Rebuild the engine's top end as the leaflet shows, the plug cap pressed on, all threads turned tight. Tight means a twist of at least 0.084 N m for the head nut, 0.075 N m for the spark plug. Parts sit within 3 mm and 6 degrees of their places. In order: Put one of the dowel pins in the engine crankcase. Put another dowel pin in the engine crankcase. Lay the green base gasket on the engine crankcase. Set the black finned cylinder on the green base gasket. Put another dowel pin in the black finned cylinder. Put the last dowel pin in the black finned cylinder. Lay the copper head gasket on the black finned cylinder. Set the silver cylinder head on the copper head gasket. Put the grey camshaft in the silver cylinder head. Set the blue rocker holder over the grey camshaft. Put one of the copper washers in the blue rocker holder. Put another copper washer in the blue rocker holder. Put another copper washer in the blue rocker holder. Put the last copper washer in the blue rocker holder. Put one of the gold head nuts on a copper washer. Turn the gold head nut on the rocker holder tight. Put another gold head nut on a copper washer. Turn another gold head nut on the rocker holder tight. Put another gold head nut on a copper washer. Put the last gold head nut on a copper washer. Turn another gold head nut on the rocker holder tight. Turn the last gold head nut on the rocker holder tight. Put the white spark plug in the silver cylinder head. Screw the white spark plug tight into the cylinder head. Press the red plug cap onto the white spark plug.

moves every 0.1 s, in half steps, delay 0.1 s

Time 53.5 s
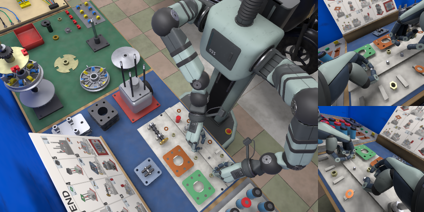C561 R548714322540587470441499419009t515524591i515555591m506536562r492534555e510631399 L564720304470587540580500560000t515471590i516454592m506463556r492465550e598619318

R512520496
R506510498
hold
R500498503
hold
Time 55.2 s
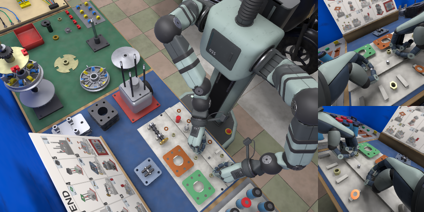C561 R551719321540587470441499419000t515533591i516543592m506536562r492534555e512635397 L564720304470587540580500560000t515471590i516454592m506463556r492465550e598619318

Rr500500498
R500494503t500503498i500497498m500500497r500500497
R500490503
Rm500500498r500501498
Rm500500498
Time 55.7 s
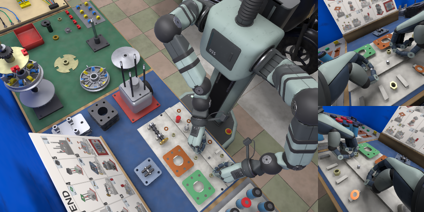C561 R551718321540587470441499419000t514533590i516542591m506536559r492534552e512634397 L564720304470586540580500560000t515471590i516454592m506463556r492465550e598619318

Ri501497499r500501499
Rt501503499m500500498r500500499
Rt500502499i500498499
R500494503i500498499
R495478506t500500499i499502500m500500502r500500501
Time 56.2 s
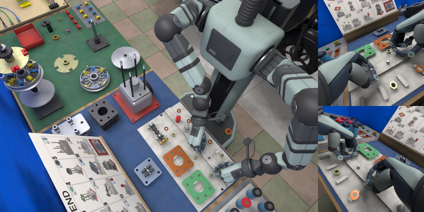C561 R551718321540587470441499419000t514533590i517542591m506536557r492535551e512634397 L564720304470587540580500560000t515471590i516454592m506463556r492465550e598619318

R489462513t500495501i499508501m500499503r500500503
R478462521t500492500i498512500m500499503r500499504
R472470526t500492501m500499503r500499504
R481484519t500495500i499506500
R494494509m499501503
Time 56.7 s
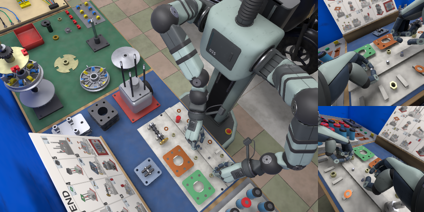C561 R546711324540587470441499419005t514526590i515552591m506535560r492534555e508628402 L564719304470586540580500560000t515471590i516454592m506463556r492465550e598619318

hold
R501498502
hold
hold
R509516498
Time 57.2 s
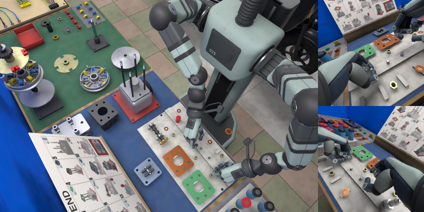C561 R546710325540587470441499419009t514524590i514555592m505536562r492533556e507627403 L564720304470586540580500560000t515471590i516454592m506463556r492465550e598619318

R518532497e506530478
R519534496
R515528494
R514524495
R509520496
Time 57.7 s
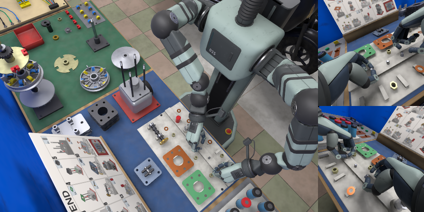C561 R549717323540587470441499419009t514524590i514555592m505536562r492533556e509633399 L564720304470586540580500560000t515471590i516454592m506463556r492465550e598619318

R506512498
hold
hold
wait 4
R500496503
hold
